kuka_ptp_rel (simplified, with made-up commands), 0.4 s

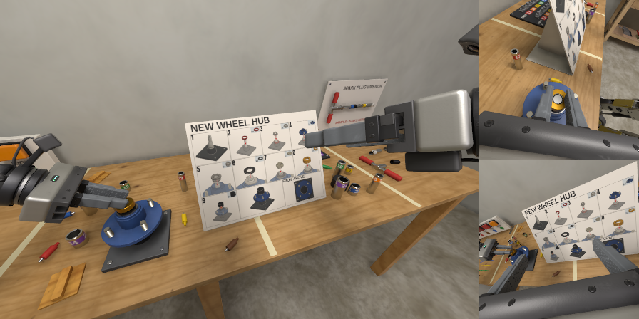R joints 71 58 -31 140 -97 73 50, 375 -106 1163, 61 63 -48, 60 -76 -25, 110. L joints 102 111 -98 127 -54 55 -50, 340 311 1008, 46 -66 -60, -82 -57 0, 20. Torso joints 379. Base. Camera 128 13 1273, 83 12 -54, 14 -99 0

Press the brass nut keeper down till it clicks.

R: PTP_REL {A1 0.21, A2 -0.02, A3 0.10, A4 -0.09, A5 0.22, A6 0.13, A7 0.01}
L: PTP_REL {A1 1.89, A2 -0.09, A3 2.36, A4 -0.16, A5 0.35, A6 2.94, A7 2.59}
L: GRIP(57.5)
SET_torso({t1 -1.1})
